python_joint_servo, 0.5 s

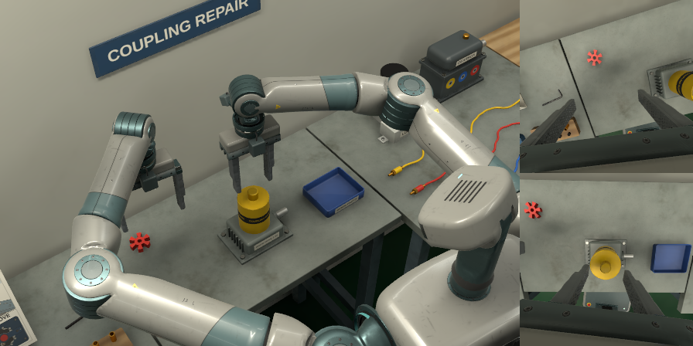R joints 100 -2 -86 69 -82 97 -108, 628 117 210, 0 -1 -100, 0 -100 1, 70. L joints 103 49 -93 87 98 -97 39, 655 360 200, 0 0 -100, 0 -100 0, 128. Torso joints 681. Base. Camera -372 579 1394, 62 -30 -72, -46 -89 -3
right.servo_j([1.753, -0.038, -1.499, 1.208, -1.432, 1.700, -1.879])
right.gripper.move(0.070)
left.servo_j([1.801, 0.852, -1.622, 1.521, 1.715, -1.699, 0.675])
left.gripper.move(0.128)
torso.move(0.681)
base.move(0.000, 0.000, 0.000)

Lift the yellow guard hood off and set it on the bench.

right.servo_j([1.710, -0.030, -1.520, 1.237, -1.462, 1.659, -1.864])
right.gripper.move(0.050)
